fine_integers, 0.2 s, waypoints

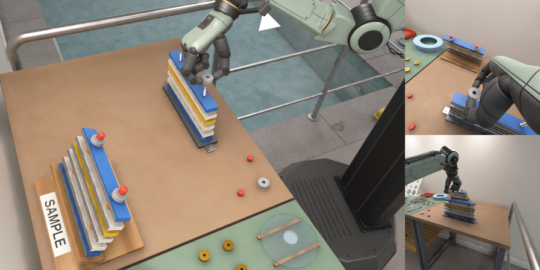R 641 3 187, -8 33 -94, 97 25 1, 13, tips 22 33 129, 23 77 131, 8 53 80, -14 50 71. Base. Camera 853 691 812, -20 -63 -75, -97 20 9
64057,280,18708,-17523,-22530,-3145,1292,2248,3297,12884,2330,7739,13057,816,5257,7975,-1379,4991,7095,0,0,0

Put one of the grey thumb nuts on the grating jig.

64324,281,18540,-17504,-22509,-3103,1025,2245,3367,12779,2432,7379,12955,817,5272,7967,-1382,5019,7086,93,0,1
